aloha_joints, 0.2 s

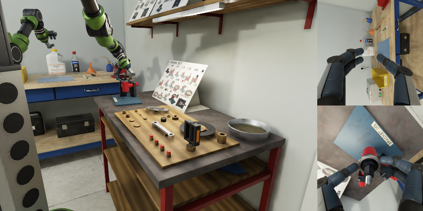R joints -19 45 34 -37 -96 -66, 670 -91 984, 0 0 -100, 6 100 0, 45, tips 0 -33 131, 12 28 130, -12 29 130. L joints 20 8 124 0 -99 0, 611 414 1241, 90 33 -30, -29 -10 -95, 30, tips 0 24 145, 12 -23 146, -12 -23 146. Torso joints 802. Base. Camera -504 -705 1223, 91 29 -30, 31 -95 1
[0.349, 0.137, 2.163, -0.002, -1.733, -0.003, 0.24, 0.000, 0.024, 0.145, 0.012, -0.023, 0.146, -0.012, -0.023, 0.146, -0.325, 0.792, 0.597, -0.642, -1.670, -1.152, 0.35, 0.000, -0.033, 0.131, 0.012, 0.028, 0.130, -0.012, 0.029, 0.130, 0.802, 0.000, 0.000, 0.000]

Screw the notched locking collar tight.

[0.349, 0.136, 2.165, -0.002, -1.734, -0.003, 0.24, 0.000, 0.024, 0.145, 0.012, -0.023, 0.146, -0.012, -0.023, 0.146, -0.333, 0.603, 0.940, -0.698, -1.467, -1.648, 0.37, 0.000, -0.034, 0.133, 0.012, 0.028, 0.130, -0.012, 0.029, 0.130, 0.802, 0.000, 0.000, 0.000]
